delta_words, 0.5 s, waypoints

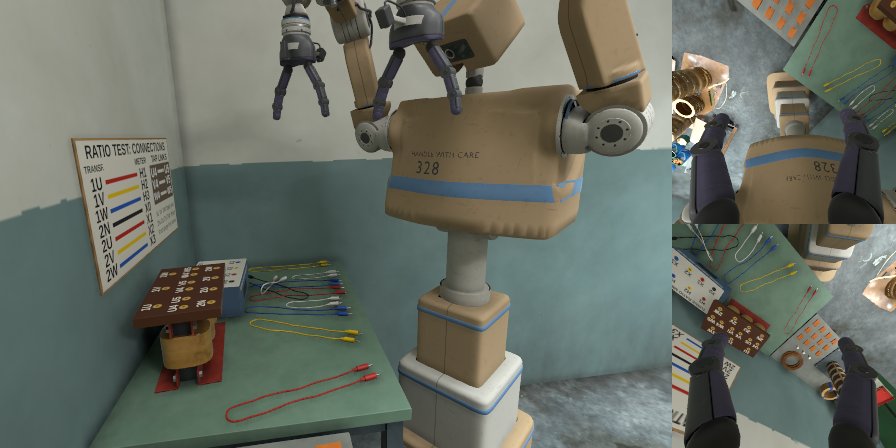R -77 -52 824, 0 100 0, 76 0 -65, 126, tips 0 -74 146, 0 74 147. L 128 -40 628, 0 100 0, -71 0 70, 126, tips 0 75 146, 0 -74 147. Base. Camera 531, -1 23 97, 100 3 0

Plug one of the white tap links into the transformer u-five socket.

R left 66 down 36 away 3 ccw 33 tipleft 3 L right 0 tipaway 0 B500500500
